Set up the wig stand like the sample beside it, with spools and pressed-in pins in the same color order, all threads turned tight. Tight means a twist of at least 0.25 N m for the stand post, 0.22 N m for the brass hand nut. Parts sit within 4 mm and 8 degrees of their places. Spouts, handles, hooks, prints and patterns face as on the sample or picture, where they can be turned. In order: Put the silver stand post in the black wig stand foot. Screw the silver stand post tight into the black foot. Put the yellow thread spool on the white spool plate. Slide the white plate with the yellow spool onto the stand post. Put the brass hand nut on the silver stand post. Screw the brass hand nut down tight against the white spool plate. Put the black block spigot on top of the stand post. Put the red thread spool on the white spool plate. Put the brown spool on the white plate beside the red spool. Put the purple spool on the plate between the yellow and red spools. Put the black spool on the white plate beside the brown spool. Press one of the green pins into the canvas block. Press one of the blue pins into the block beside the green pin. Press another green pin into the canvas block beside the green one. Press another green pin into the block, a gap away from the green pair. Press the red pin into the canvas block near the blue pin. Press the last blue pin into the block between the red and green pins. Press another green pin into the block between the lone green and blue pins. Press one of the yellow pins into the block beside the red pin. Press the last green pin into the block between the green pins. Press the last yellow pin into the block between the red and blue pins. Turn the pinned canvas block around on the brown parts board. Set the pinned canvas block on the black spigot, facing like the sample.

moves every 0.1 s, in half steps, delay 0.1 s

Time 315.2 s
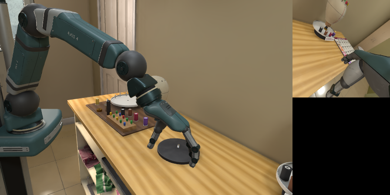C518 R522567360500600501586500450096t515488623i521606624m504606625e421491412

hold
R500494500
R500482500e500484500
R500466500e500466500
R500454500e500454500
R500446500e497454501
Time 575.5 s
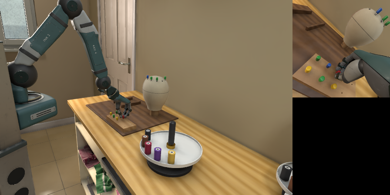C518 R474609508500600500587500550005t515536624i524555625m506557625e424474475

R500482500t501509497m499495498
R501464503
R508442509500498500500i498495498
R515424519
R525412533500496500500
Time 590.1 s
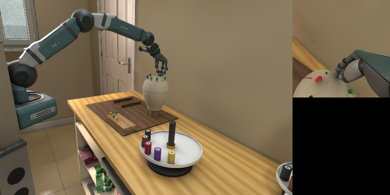C518 R527556552500600500583500555002t515537624i524552625m506556625e433487485

hold
Rt500507498i499497499m500496498
R500504500t501500500i500501500m500499500
Rt500498500i500503500m500502500
R500500500t500496500i500504500m500504500
R498482499t500490500i500513501m500510500
R496460499t500490500i500515500m500512500
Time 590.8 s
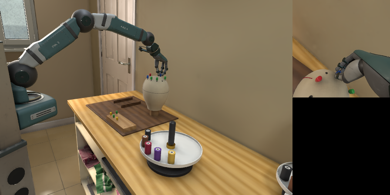C518 R527556552500600500583500555006t515535624i524554625m506558625e433487485

R479448487t500494500i499510499m500506500
R456450472t500499500i499503499
R430466455i500499500m500498500
R413482444
R406496439
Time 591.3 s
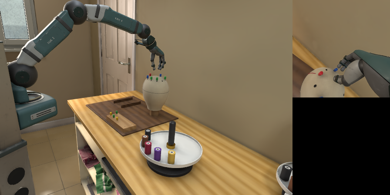C518 R519546547500600500583500555024t515527625i524567625m506567625e425476480

R404500439
R404506439
R403514441499498502500
R409532443
R416550447
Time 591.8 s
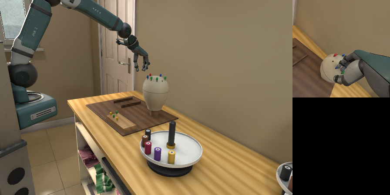C518 R495546531501600500583499556023t515528625i524566625m506566625e404461466

R428570455
R437582460
R444592464
R447596467
R449598469
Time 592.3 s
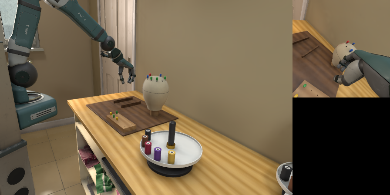C518 R476564520500600500583500556023t515528625i524566625m506566625e397458461

R449596468
R451594468500498500500
R453592471
R462584476
R470574480
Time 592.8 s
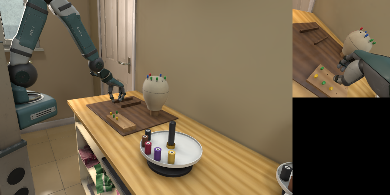C518 R463589512500600500582500557023t515528625i524566625m506566625e404461466

R481558488
R491542495
R496522499
R500508500
hold
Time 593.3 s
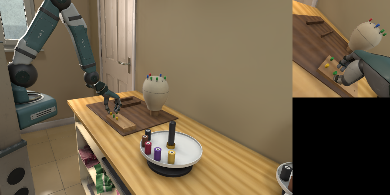C518 R459603509500600500582500557023t515528625i524566625m506566625e413467473

hold
hold
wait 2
R506512502t500505500i500495500m500496500
R509524505
R509530505t500505500i500495500m500496500
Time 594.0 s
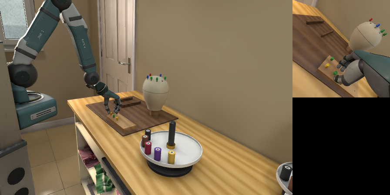C518 R459603509500600500582500557022t515528625i524565625m506565625e414467473

R503526503t500505500i500495500m500496500
R500514500500500500500t500505500i500495500m500496500
Rt500505500i500494500m500496500
R500500500t500505500i500494500m501496500
Rt500501500i500494500m501496500
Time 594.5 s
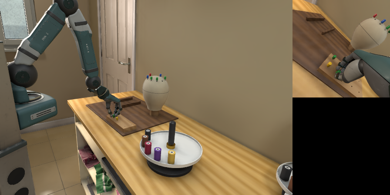C518 R460608510500600500582500557007t515536625i524557626m506559625e419471476

Rt500502499i499498499m500499500
Rt501508497i498497498m499498498
Rt501515495i498496497m499496497
Rt502517494i498493497m500494497
R500498500t502515495
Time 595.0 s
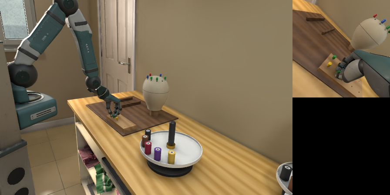C518 R460608510500600500582500557003t515538624i524555625m506557625e419471477

R500482500t501513495
R504464501
R511440505m499493497
R522424511
R535412515500502500500
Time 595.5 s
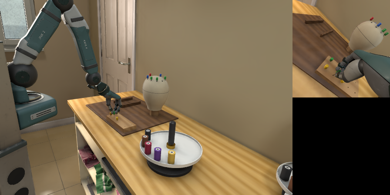C518 R461602510500600500582500557002t515539624i524555625m507558625e414467473

R544406520
R549404524500502500500
R553406525500502500500
R553406525
R553408525500502500500
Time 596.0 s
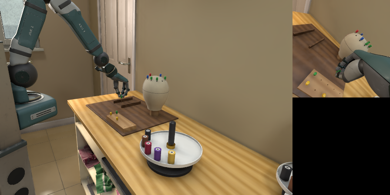C518 R472578515500600500583500555002t515539624i524555625m506557625e401460464

R553408525500502500500
R555408525500502500500
R555406525
R557408526500502500500
R563414528
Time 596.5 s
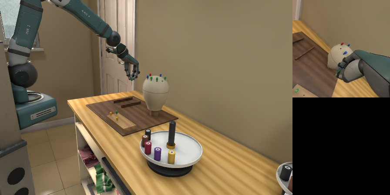C518 R486554522500600500584500554002t515539624i524555625m506557625e399459462

R570424532500502500500
R581442537
R589460542501502498500
R597480545
R598496547501502498500
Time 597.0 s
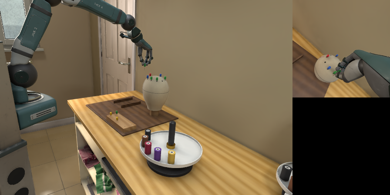C518 R505536531499600499585501553002t515539624i524555625m506557625e409463468

R597510547
R591518543503502499500
R577528536503502499500
R559536527
R533540516
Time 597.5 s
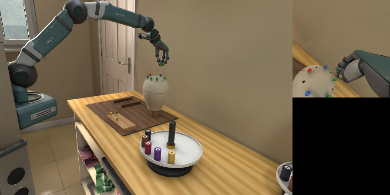C518 R528539542499600499586501551002t515539624i524555625m506557625e430480479

R513536506501500498500
R502520501
R500506500
R500500500
hold
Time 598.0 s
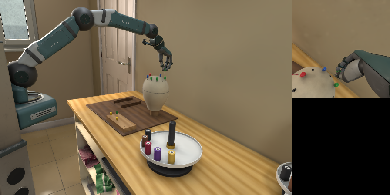C518 R533546544500600500586500551002t515539624i524555625m506557625e434485481

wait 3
R500502500
R499506502
R501510504
R501512504
R501512503t501512496m500492496
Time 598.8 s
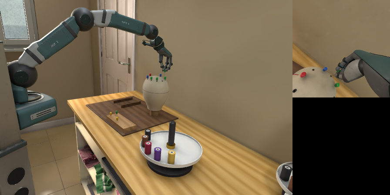C518 R533547544500600500586500551002t515539624i524555625m506557625e434485481

R499512502
R499512502
R498512499
R499512497
R501508498
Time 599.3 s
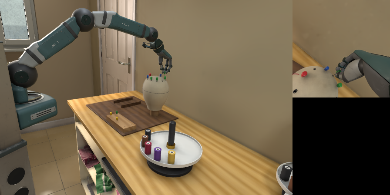C518 R533551544500600500586500551002t515539624i524555625m506557625e434486482

R500504500
hold
hold
R498510499
R499522497
R499530497
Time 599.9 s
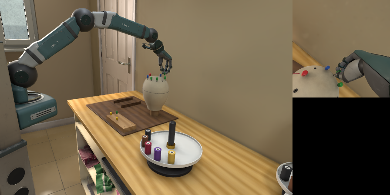C518 R533552544500600500586500551002t515539624i524555625m506557625e434486482

R501526498
R501516498
hold
R498508499
hold
hold
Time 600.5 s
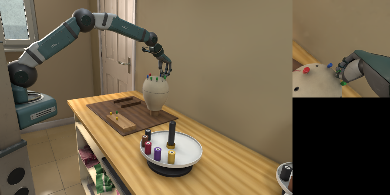C518 R532556544501600500586499551002t515539624i524555625m506557625e435486482

R500506500t501509497i499495498m500494497
Rt500503499i500498499m500498499
R500504500t500499500i500501500m500501500
R498500499t500497500i500503500m500504500
R500482500t500495500i500505500m500505500
R497462497t500490500i501511500m500510500
R481448486i500510500m500507501
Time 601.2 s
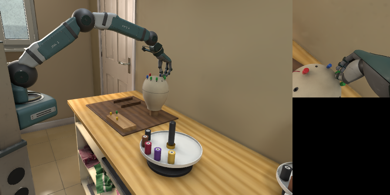C518 R532554544500600500586500551010t515534624i524558625m506561625e435486482

R458450472t500495500i499506500m500503501
R431466458
R414484446
R404496439499502502500
R404500437
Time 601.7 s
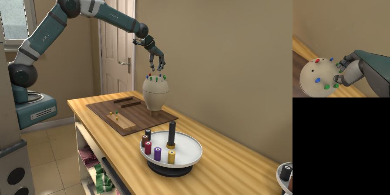C518 R517546534501600500586499551023t515528624i523566625m506566626e422473474

R406506439
R406514439
R409532443
R416550447
R429570453499502502500
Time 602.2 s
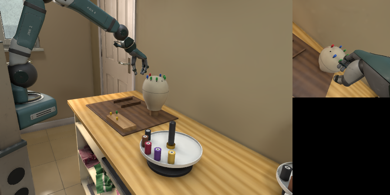C518 R493550519500600500586500550023t515528624i523566625m506566626e402460462

R440582458
R446590464
R447594467
R449596468
R451598468
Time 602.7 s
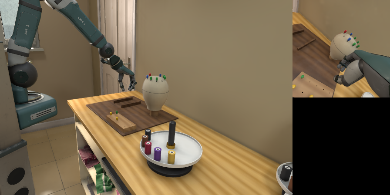C518 R478572509500600500587500549023t515528624i523566625m506566626e398459460

R453596469
R454592471500502500500
R462582476
R470572480
R481558488
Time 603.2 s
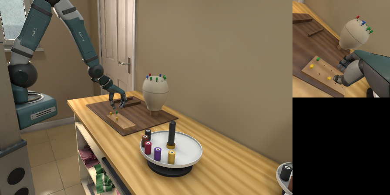C518 R467595502500600500587500549023t515528624i523566625m506566626e408463465

R491542495
R496522499
hold
R500500500
hold
hold
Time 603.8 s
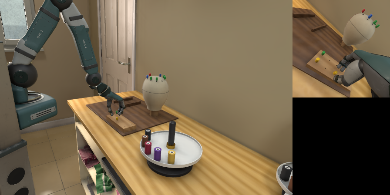C518 R465603501500600500587500549023t515528624i523566625m506566626e416467469

hold
hold
R505512504t500505500i501496500m500495500
R511524505
R509530505i500496500m500494500
R504526501t500504500i500495500m500494500
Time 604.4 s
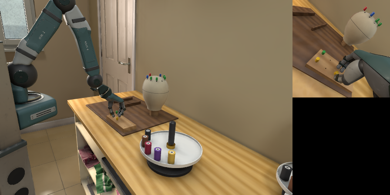C518 R466606502500600500587500549016t515532624i524563625m506562626e418469471

R500516500t500504500m500494500
Ri500495500m500494499
Rt500504500i500495500m500494499
Rt500499500i500495500m500499500
Ri500495500
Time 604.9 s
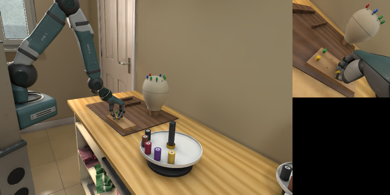C518 R466609502500600500587500549006t515535625i524556626m506555626e422471473

Rt500502499m500498499
Rt500508498i499498499m500496498
Rt501513497i498497498m500494497
R498498499m499494497
R500484500i499496498
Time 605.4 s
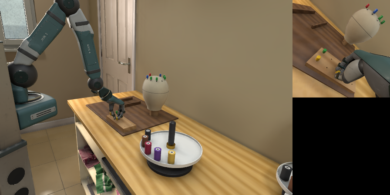C518 R466609502500600500587500549004t515536624i524555626m507555626e422471473

R501464503t500509497i499495498m499493497
R506442508i499494498
R514426515500498500500
R526414525
R532408533500496500500
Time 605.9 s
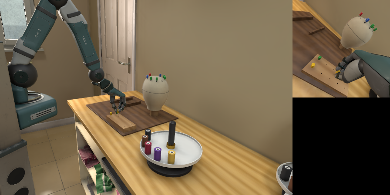C518 R468596504500600500587500549003t515537624i524555625m506554626e413465468

R537406537
R538406539500496500500
R538406539
R538406541500496500500
R538406541
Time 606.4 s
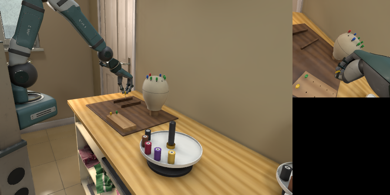C518 R478571513500600500586500552003t515537624i524555625m506554626e400459462

R540408542500496500500
R540410540
R541410542500498500500
R544414547500498500500
R549422553500496500500
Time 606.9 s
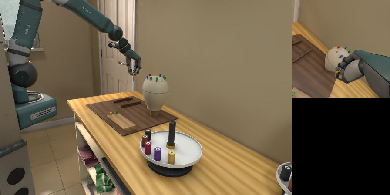C518 R488548524500600500584500554003t515537624i524555625m506554626e398459461

R559438560
R567456567501496498500
R572478572501496498500
R573494577501496498500t500511497
R573510577t501512496i498494498m500493497
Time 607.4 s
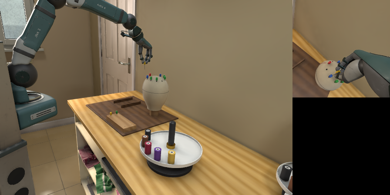C518 R504536540500600499582501557003t515537624i524555625m506554626e410464470

R568518571501498498500t501514495i498493497m500492496
R558530558501498498500
R541538542
R524540524
R509534511t500511497i499494498m499493497
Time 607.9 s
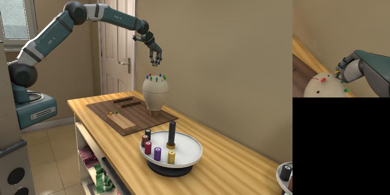C518 R519542555499600499581501559002t515537624i524555625m506554626e426479483

R501520503t500508497i499495498m499494497
hold
R500500500500500500500m500494497
hold
hold
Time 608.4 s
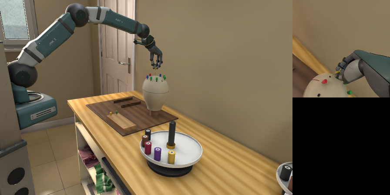C518 R520546556500600500581500559003t515536624i524555625m506554625e427481484

hold
hold
R500502500
R498506499
R498510499
R498512499
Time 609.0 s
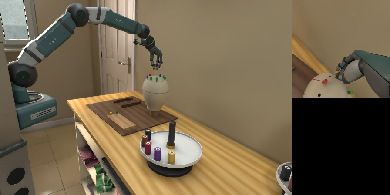C518 R519547555500600500581500559003t515536624i524555625m506554625e428481484

R498512499
R500512500
R500512500
R500512500
R500512500
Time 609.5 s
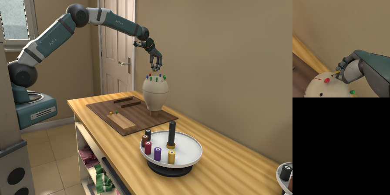C518 R519550555500600500581500559003t515536624i524555625m506554625e428481484

hold
hold
hold
R500512500
R500522500
R500528500
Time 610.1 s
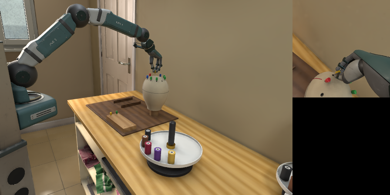C518 R519552555500600500581500559003t515536624i524555625m506554625e428482485

R500526500
R500518500
Rt501510497
R500506500t501511497i499495498m500494497
Rt501513496i499494498m500493496
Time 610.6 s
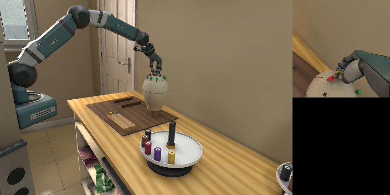C518 R519556555500600500581500559003t515536624i524554625m506554625e429483485

Rt501510497i499495498m500494497
Rt500503499i499498499m499498499
R500504500t500499500i499501500m499501500
Rt500496500i500503500m500503500
R500498500t500495500i500505500m500505500
R496482499t500490500i500511500m500512500
R490460497500498500500t500494500i500510500m500513500
R469442491499494497500t500497500i500506500m500507500
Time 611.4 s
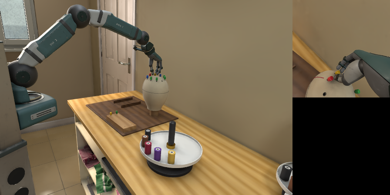C518 R519554555500600500581500559019t515529624i524563625m506563625e428482485

R448438480495490496500m500501500
R424456468495486496500
R410482460493486496500
R407516455495486496500
R412540454495488496500
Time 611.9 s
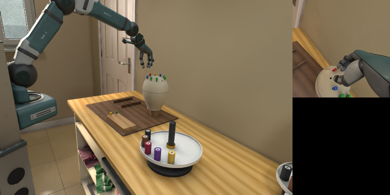C518 R502544548504600496575500567023t515528624i524566625m506566625e416470477

R416556455494490498500
R417562458496490499500
R419566456496490499500
R423568457497490497500
R431576460496492499500
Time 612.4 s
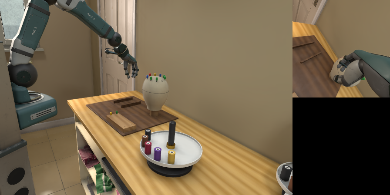C518 R481559536508599493568500573023t515528624i524566625m506566625e403461469

R436582463498494499500
R444590466498496499500
R451594468498496499500
R461596471
R468596475
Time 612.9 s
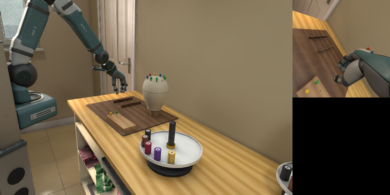C518 R466582527510599492564500577023t515528624i524566625m506566625e402461469

R475586480
R481574486
R488556490
R495542496
R498522499
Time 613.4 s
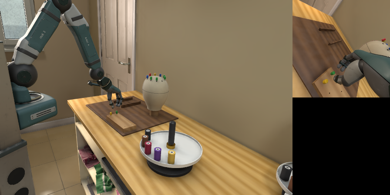C518 R461601523509599492564500577023t515528624i524566625m506566625e412468478

R500508500
hold
hold
R500500500
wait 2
R505512506t500504500i500497500m500495500
R510524509
R508530507t500504500i500497500m500495500
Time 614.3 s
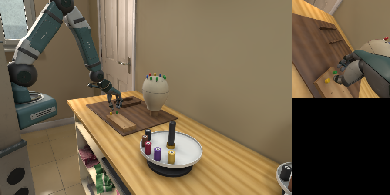C518 R461603523509599492564500577022t515528624i524566625m506565625e414470480

R503526503t500503500i500497500m500495500
R500516500t500503500i500497500m500495500
Rt500503500i500497500m500495500
Rt500503500i500497500m500495500
Rt500503500i500496500m500495500
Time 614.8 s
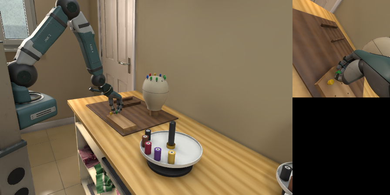C518 R463609524509599492564500577010t515534624i524561625m506557625e418474483

Rt500499500m500500499
Ri500496500m500501499
Ri500496500
Ri500496500
Ri500496500
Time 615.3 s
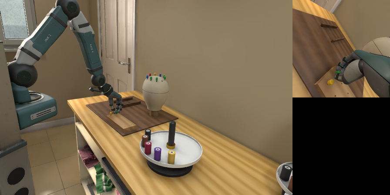C518 R463609524509599492564500577008t515533624i524556625m506556625e418474483

Rt500501500i500499500
Rt500506498i499499499m500498499
Rt501508498i499499499
Rt501507498i499498499
Ri499496499m500497499
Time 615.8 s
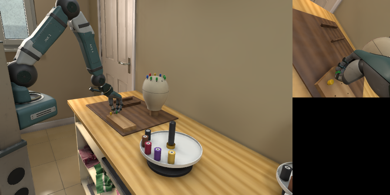C518 R463609524509599492564500577005t515535624i524555625m506556625e418474483

Rt501507498i499495498
R500496500m500496498
R500480500t501508498
R503460499
R512438495500502500500
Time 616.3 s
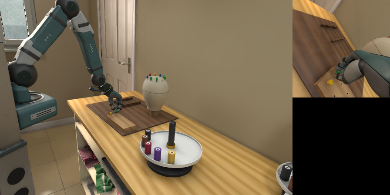C518 R463607524509599492564500577004t515536624i524554625m506555624e417473482

R523420493500506500500
R537406488500508500500
R547400483500510500500
R557400484500512500500
R563404486499512502500
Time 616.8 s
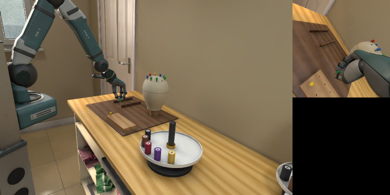C518 R469586522509599492568500573004t515536624i524554625m506555624e406463470

R571408488497510501500
R574410491498510499500
R581414496500510500500
R584420499500510500500
R587424504500508500500
